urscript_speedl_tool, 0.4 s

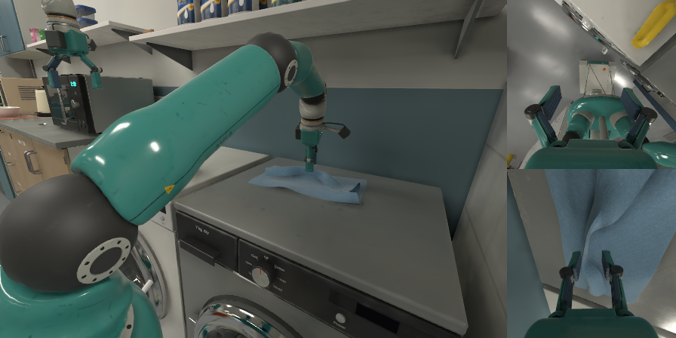R 191 219 722, 13 96 26, -40 29 -87, 36. L -464 3 647, 0 100 0, 100 0 0, 96. Camera 1132, 1 32 95, 100 -2 0

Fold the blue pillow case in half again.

speedl(in_tool([-0.013, 0.132, -0.034, -0.54, -0.20, -1.28]), a=5) # right
rq_move(100) # right
speedl(in_tool([0.000, 0.000, 0.000, 0.00, 0.00, 0.00]), a=5) # left
rq_move(0) # left
